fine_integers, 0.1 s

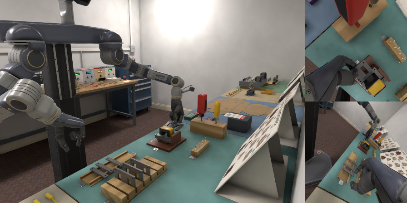R 331 -213 162, 0 4 -100, 0 100 4, 15, tips 15 26 124, 15 68 125, 6 43 74, -10 40 66, -21 39 59. L 382 360 85, 5 -85 -52, -18 -52 83, 0, tips 20 -61 114, 21 -74 127, 4 -71 125, -9 -33 68, -20 -33 62. Base. Camera 934 -541 479, -59 77 -25, 79 61 -2
33095,-21263,16233,-63,-31364,-665,1481,1469,2571,12407,1532,6771,12522,617,4332,7412,-1011,3992,6598,-2102,3935,5941,38213,35978,8479,21171,-1638,1679,0,2021,-6071,11390,2133,-7417,12686,389,-7140,12461,-917,-3278,6757,-1971,-3341,6212,0,0,0

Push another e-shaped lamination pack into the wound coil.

33084,-21258,16241,-63,-31367,-682,1461,1475,2573,12408,1509,6815,12503,611,4337,7427,-1016,3991,6606,-2149,3948,5901,38262,35826,8475,21116,-1544,1777,0,2053,-7258,10517,2086,-6481,12546,428,-6511,12254,-954,-3290,6707,-1897,-3395,6191,11,1,-2
